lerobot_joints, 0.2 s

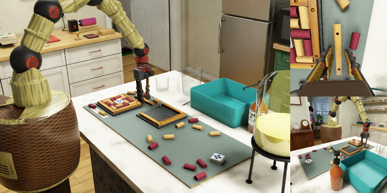R joints 17 35 33 77 0 34 -89, 632 -182 34, 1 0 -100, 95 -31 1, 32. Torso joints 385. Base. Camera -879 -1191 832, 76 51 -40, 54 -84 -5
{"j1.pos": 16.9, "j2.pos": 35.4, "j3.pos": 32.9, "j4.pos": 77.3, "j5.pos": 0.1, "j6.pos": 33.6, "j7.pos": -88.8, "grip.pos": 25, "t1.pos": 384.8, "forward.pos": 0.0, "left.pos": 0.0, "turn_left.pos": 0.0}

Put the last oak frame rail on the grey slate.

{"j1.pos": 16.9, "j2.pos": 35.4, "j3.pos": 32.9, "j4.pos": 77.3, "j5.pos": 0.1, "j6.pos": 33.6, "j7.pos": -88.7, "grip.pos": 10, "t1.pos": 384.8, "forward.pos": -0.1, "left.pos": -0.1, "turn_left.pos": 0.0}
